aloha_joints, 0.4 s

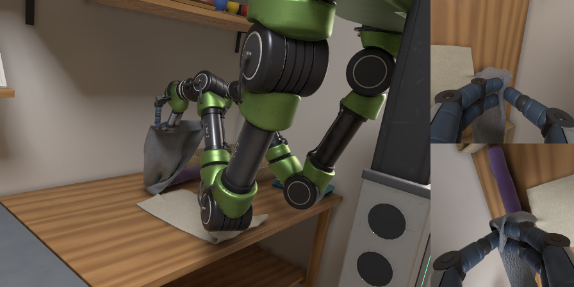R joints -9 13 133 -16 -72 -165, 607 -181 291, 58 0 -82, -80 17 -57, 0, tips 0 -7 143, 12 9 145, -12 7 144. L joints -30 18 124 -31 -72 -160, 607 23 290, 57 0 -82, 82 1 57, 1, tips 0 10 143, 12 -8 144, -12 -10 145. Torso joints 588. Base. Camera -285 804 533, 63 -74 -23, -74 -66 13
[-0.529, 0.317, 2.168, -0.545, -1.264, -2.800, 0.01, 0.000, 0.010, 0.143, 0.012, -0.008, 0.144, -0.012, -0.010, 0.145, -0.155, 0.222, 2.326, -0.277, -1.260, -2.880, 0.00, 0.000, -0.007, 0.143, 0.012, 0.009, 0.145, -0.012, 0.007, 0.144, 0.588, 0.000, 0.000, 0.000]

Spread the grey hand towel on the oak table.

[-0.456, 0.285, 2.219, -0.473, -1.259, -2.850, 0.00, 0.000, -0.010, 0.132, 0.012, 0.005, 0.137, -0.012, 0.006, 0.138, -0.247, 0.232, 2.309, -0.370, -1.269, -2.826, 0.00, 0.000, 0.011, 0.132, 0.012, -0.006, 0.138, -0.012, -0.006, 0.138, 0.588, 0.000, -0.027, 0.002]
